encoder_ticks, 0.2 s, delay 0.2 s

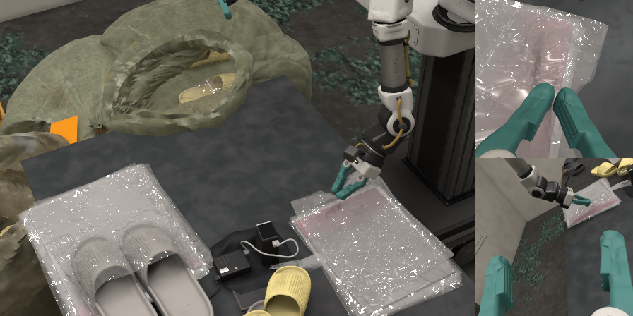R joints 24 52 6 94 -117 -96 -131, 457 -130 984, -10 99 -10, 96 7 -28, 72. L joints 10 58 -20 117 -38 -43 -153, 465 345 782, 66 2 -75, 3 -100 0, 1. Torso joints 656. Camera 1084 1234 1885, -29 -67 -68, -90 43 -4
2320,2641,2118,3119,715,961,554,72,2161,2704,1823,3379,1617,1559,305,1,656

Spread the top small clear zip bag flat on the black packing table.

2320,2641,2118,3119,715,961,554,72,2045,2686,1819,3430,1733,1562,289,0,656
